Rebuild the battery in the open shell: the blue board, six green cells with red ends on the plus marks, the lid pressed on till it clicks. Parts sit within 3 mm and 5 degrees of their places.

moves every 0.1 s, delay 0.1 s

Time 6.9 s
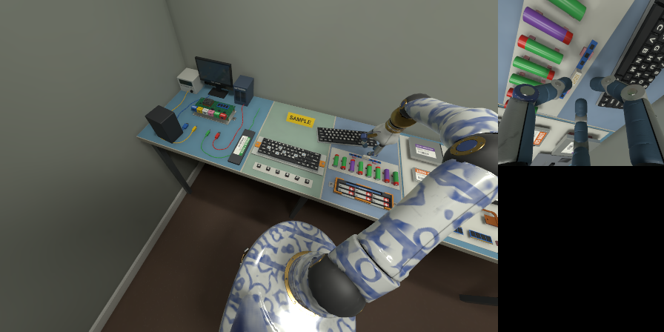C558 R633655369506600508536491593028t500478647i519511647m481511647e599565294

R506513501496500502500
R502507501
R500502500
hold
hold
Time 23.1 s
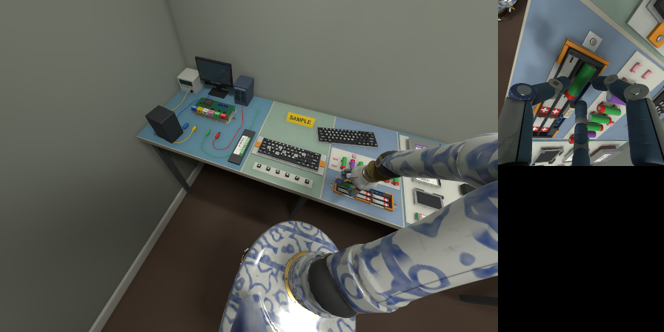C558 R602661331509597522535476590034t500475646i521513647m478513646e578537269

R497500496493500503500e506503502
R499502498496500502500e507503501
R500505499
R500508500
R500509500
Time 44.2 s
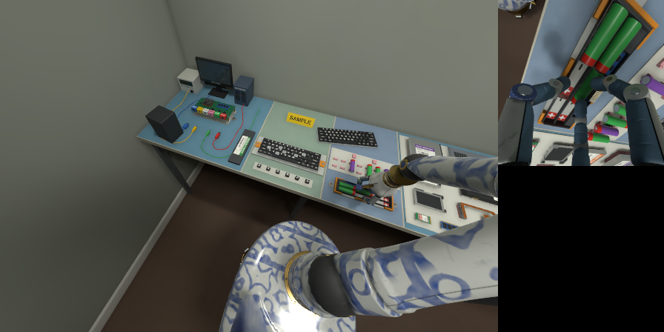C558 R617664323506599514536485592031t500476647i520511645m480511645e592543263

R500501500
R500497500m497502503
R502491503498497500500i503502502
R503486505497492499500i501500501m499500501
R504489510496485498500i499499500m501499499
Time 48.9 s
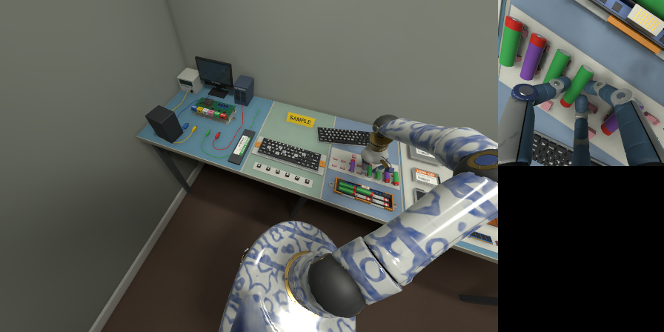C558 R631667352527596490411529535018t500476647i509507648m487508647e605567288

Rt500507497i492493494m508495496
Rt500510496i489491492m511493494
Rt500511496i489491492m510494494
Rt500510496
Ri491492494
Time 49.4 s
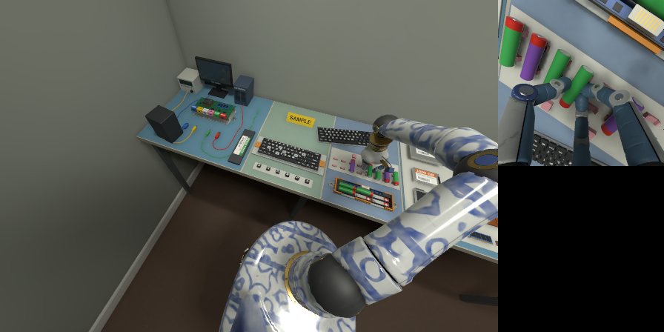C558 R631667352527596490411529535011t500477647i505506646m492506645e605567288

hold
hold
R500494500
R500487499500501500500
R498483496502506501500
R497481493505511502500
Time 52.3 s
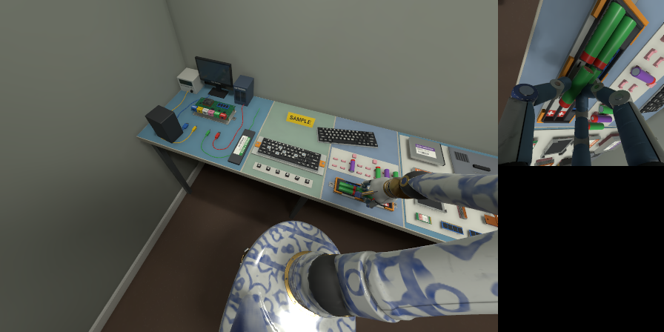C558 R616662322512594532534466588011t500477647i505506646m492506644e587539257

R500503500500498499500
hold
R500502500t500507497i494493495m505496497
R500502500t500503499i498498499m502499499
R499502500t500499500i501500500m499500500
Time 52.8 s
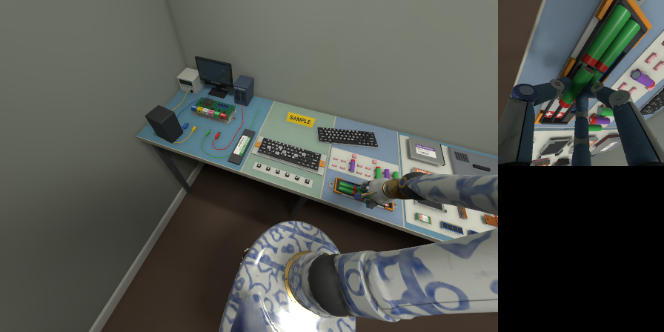C558 R616663322512594532531465589011t500477647i505506646m492506644e587539257

Rt500499500i501501500m499501500
R500500499t500498500i502501500m498501500
R500500499t500498500i502501500m498501500
R500498499499500500500t500494500i507503500m493504500
R500495498497500501500t500493500i512505500m491504501
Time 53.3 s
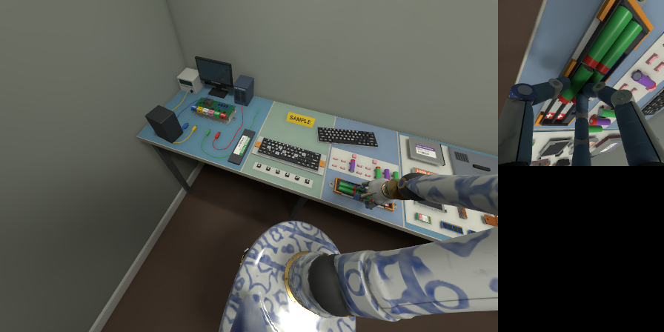C558 R616664322512594532531465589015t500475647i507508646m490507645e587539258

R499491497495501502500t500496500i513505501m491504502
R498491495491502504500t500501500i510503501m493503502e501500496
R498494493488503505500t500504500
R499497494490502505500t500505500
R498500497493501503500t500504500
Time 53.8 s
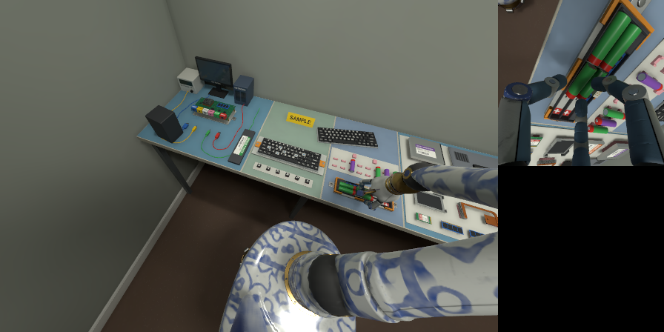C558 R615660319508598519535479591034t500471647i520512647m480512646e587539257

R499503498
R500506500
R500508500
R500509500
R500508500
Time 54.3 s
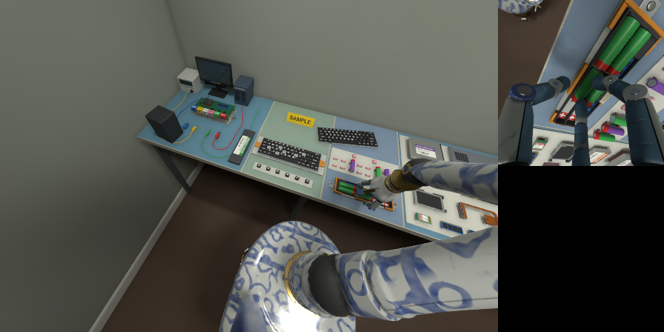C558 R615662318505599513536486592033t500475647i521512647m479512647e589541259

R500507499
hold
Rm499500501
hold
hold
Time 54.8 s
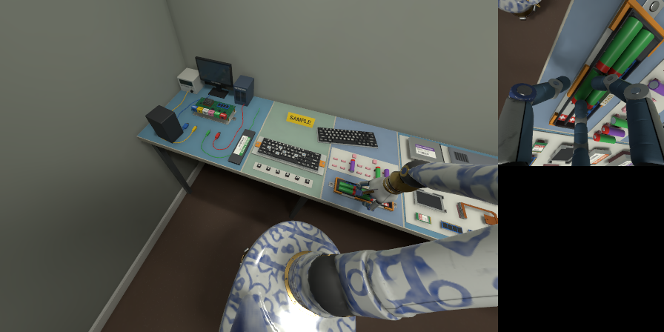C558 R615663318506599514536485592032t500475647i521512646m479512646e590541259

hold
R500502500m499501502
R501497501i500501502
R502491503498497500500
R504487506497492499500
R508489511496486498500i500500499m500500499
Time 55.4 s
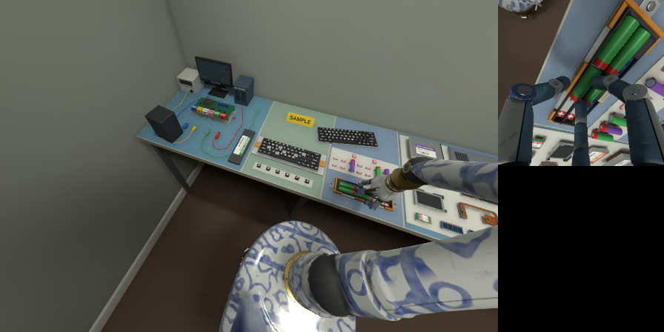C558 R615661318506599512533487594034t500475647i522513648m478513648e589540259

R512494516494478497500
R516498522491469496500
R520499528489462495500e527524521
R523500533487456494500e527528526
R525501534487452493500
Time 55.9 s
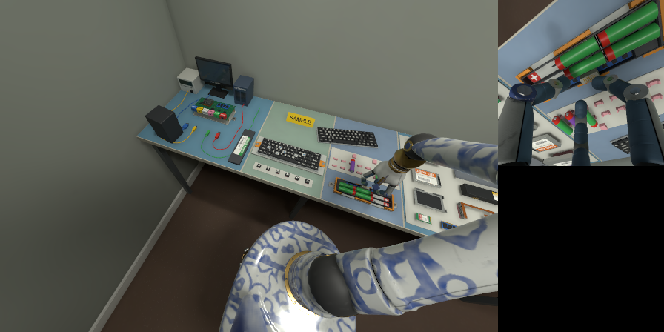C558 R624658330509600500477502597033t500475647i521513646m478513647e598548265

R523501534487454493500
R521500531488458493500
R517501525491465494500
R514503519493472495500
R510504513495481497500
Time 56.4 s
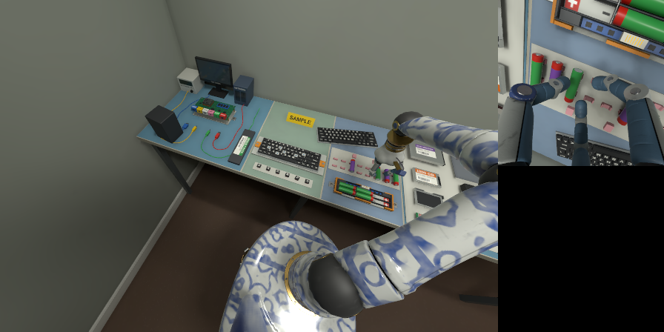C558 R636659346523597490417525550034t500475647i521513646m478513647e606561280

R506505508497488498500e504509505
R503504504499494498500
R500503501
hold
hold
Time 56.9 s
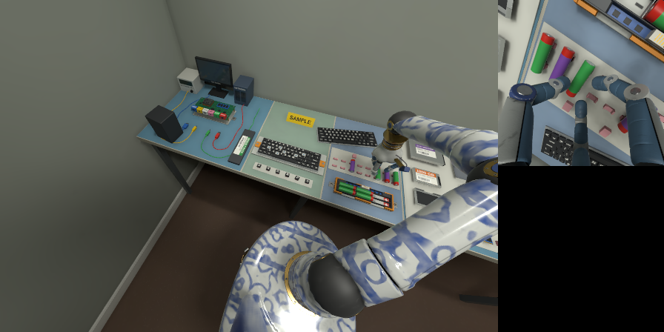C558 R639661349528596490411530535034t500475647i521513646m478513647e607566284

hold
R500503500
R500507500
R501511500
R502512499499500501500
R502511499
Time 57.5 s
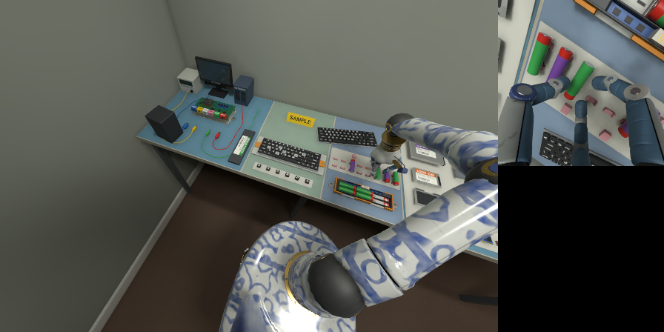C558 R639664349528595490411530535034t500475647i521513646m478513647e607567284

R502508499500500500500
hold
R500501500
hold
hold
Rt500503500i498499500m502499500
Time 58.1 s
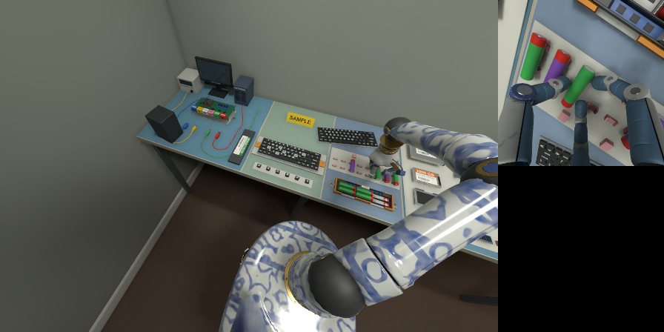C558 R639667348527596489411529535033t500475647i522512646m478512646e608569285

Rt500505500i496498500m504498500
Rt500505500
Rt500505500i496498500m504498500
Rt500500499i496498500m504498500
Ri496497500m504497500
Ri496497500m504497500
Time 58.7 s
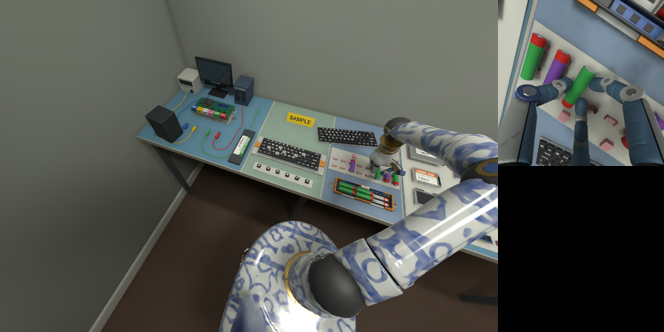C558 R639667348527596489411529535025t500479647i517511647m483511647e608569285

Ri495497500m505497500
Ri495497499m505497499
Rt500500501i495496499m505496499
Ri495496499m505496499
Rt500501500m505496500
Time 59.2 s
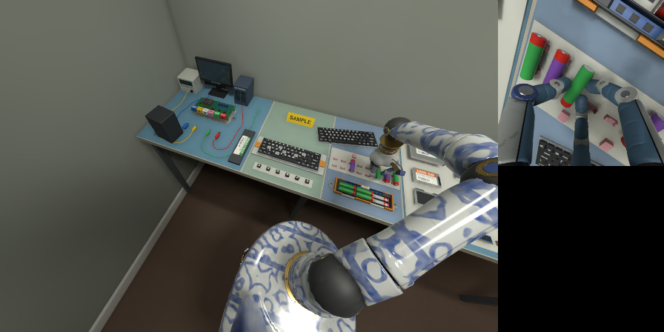C558 R639667348527596489411529535019t500477647i512508647m488508647e608569285

Rt500501499i495496499
Ri495496499m505496499
Rm506495498
Ri495496499
Rt500504499i497497498
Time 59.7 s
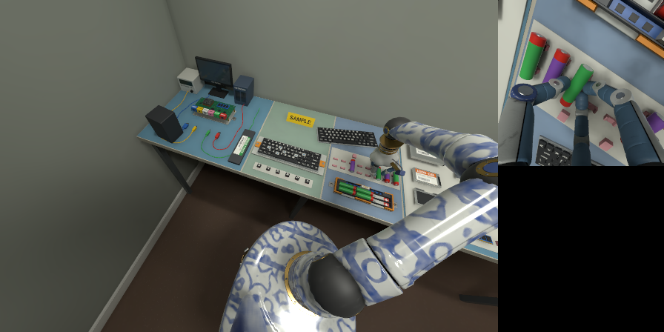C558 R639667349527596489411529535014t500475647i508506647m492506648e608569285

Rt500507497i493495495m507494495
Rt500511496i490492492m511492492
Ri489492493m512492492
hold
hold
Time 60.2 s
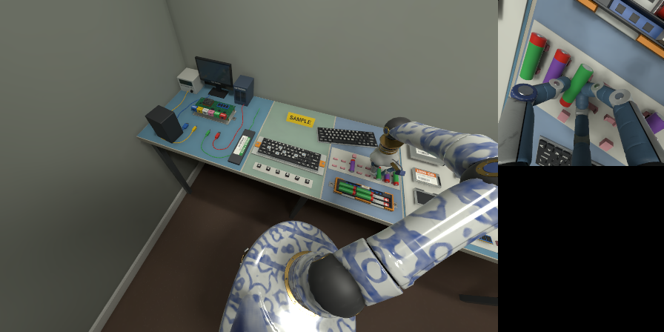C558 R639667349527596489411529535010t500476647i506505646m494505647e608569285

R500494499
R500488499501501500500
R499483497502505501500
R499481494504510502500
R499485489508518503500
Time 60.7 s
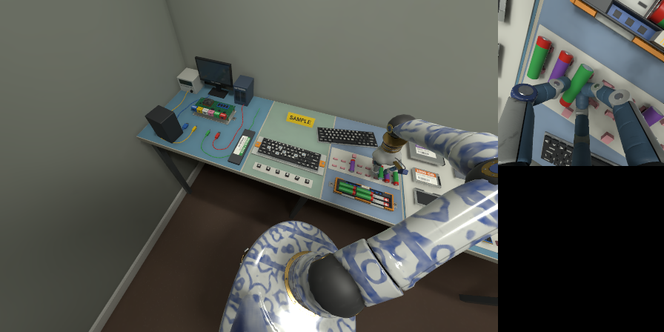C558 R639663348526596490412528538010t500476647i506505646m494505647e607566283

R498491484511525505500e502488476
R497496478514532507500
R497499474516539508500
R496499471518543509500
R495500470520545509500
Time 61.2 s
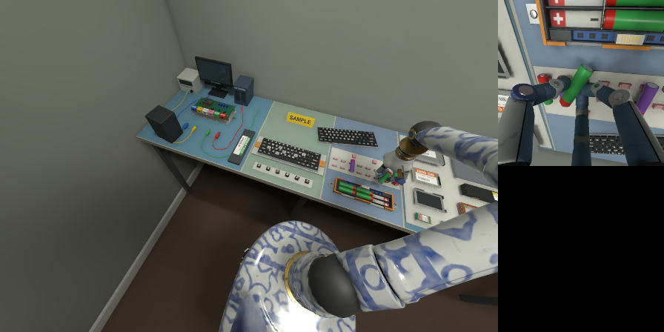C558 R638659338515599502443507582010t500476647i506505646m494505647e607558270

R495500470519544509500
R496500473517539508500e486483469
R497501478514532507500
R497501483511524506500
R498504489507516504500
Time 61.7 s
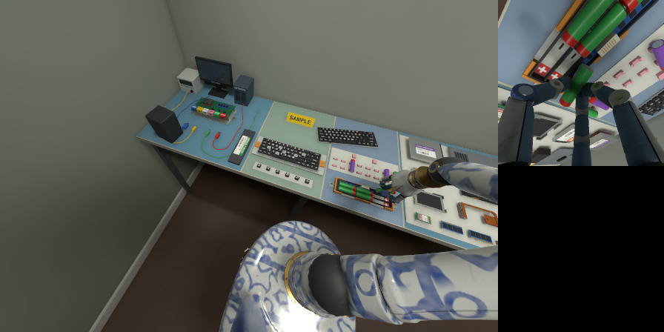C558 R635659324511596527517472594010t500476647i506505646m494505647e599547252

R499507493504510502500
R499507497502505501500
R499505500
hold
hold
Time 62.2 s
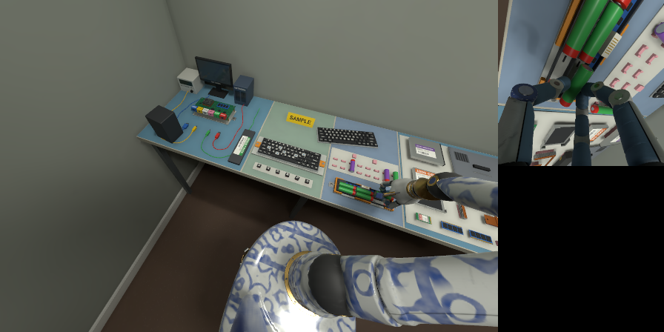C558 R634662321512594532535466587010t500476647i506505646m494505647e598546251

hold
R500500500
R501501500499500499500
R501501499
R500502500500500499500
hold
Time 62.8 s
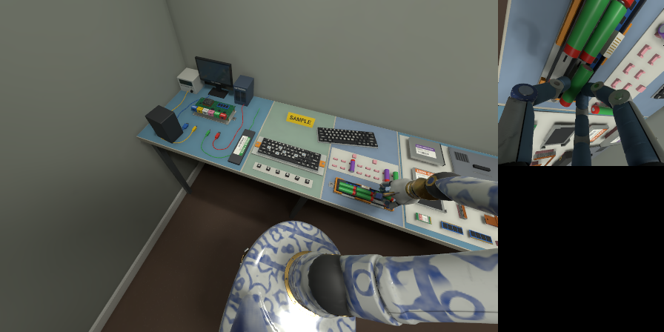C558 R634663321513594531534466588010t500476647i506505646m494505647e598546252

R500502500i491493494m510492493
Rt500508497i496496496m504496496
R500502500t500503499i507502499m493502499
Rt500500499i514507500m486506500
R500500499t500499500i515507501m484507501
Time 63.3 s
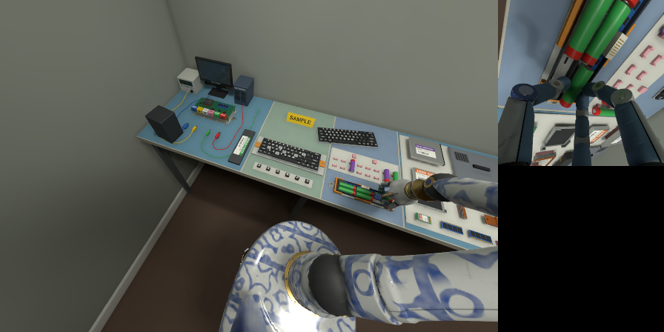C558 R634664321514594532534466587013t500476647i508507645m492507646e598546253

Ri514506501m485506501
R499498499i506503500m493503500
R499495499497500501500i502501500m498501500
R499492497495500502500i499500500m501500500
R498492495491499504500
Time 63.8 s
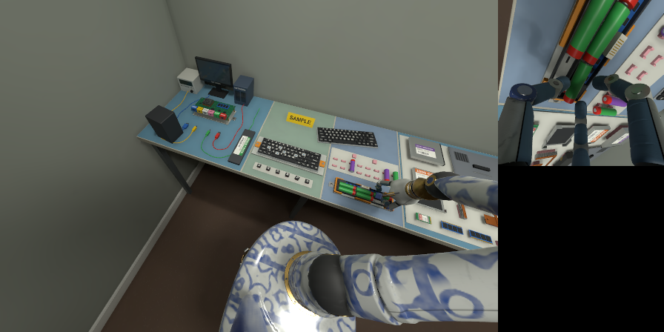C558 R634662320513595529535468588035t500475647i522513646m477513646e597545252

R497494492488499506500
R497497494490500505500
R498500496493500503500
R499503498
R499506500
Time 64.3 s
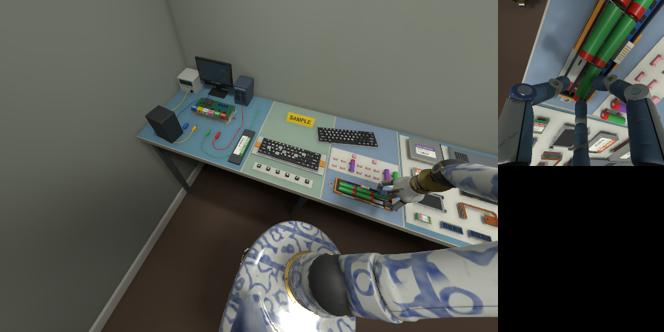C558 R633661316505599513536485592034t500475647i521513646m478513646e598546255

R500508500
R500508500
R500508500m500500501
R499508500
Ri500500501
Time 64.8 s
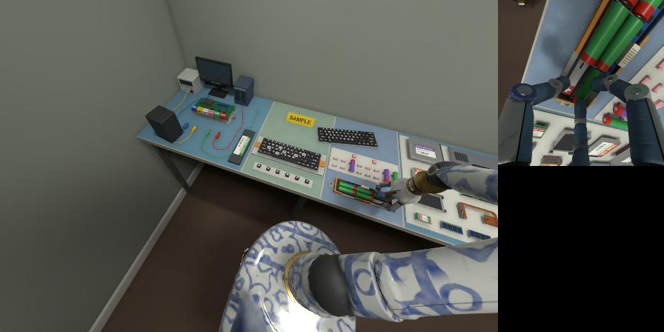C558 R633664316506599514536485592032t500475647i521512646m479511645e599547256

R500506500
Ri501500502
Rm500502502
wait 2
R500502500i502500502m499503502
R500497501499501501500
R502490503499504501500i502500502m499503502
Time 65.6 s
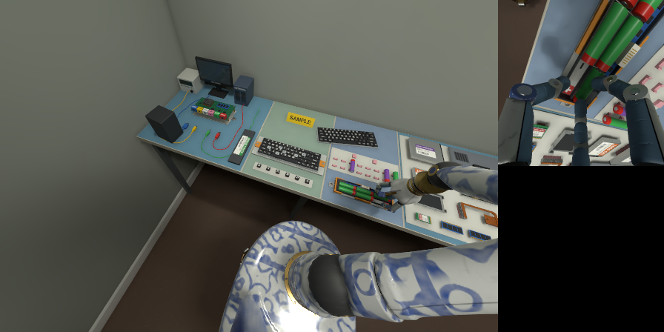C558 R633663316505599514536485592032t500475647i521512647m479512647e599547256

R504485505499508501500i500500501m500501500
R509488509499515502500i499500499m500499499e500500506
R514494513499523502500e505505512
R520498518499533503500
R524499523499540504500
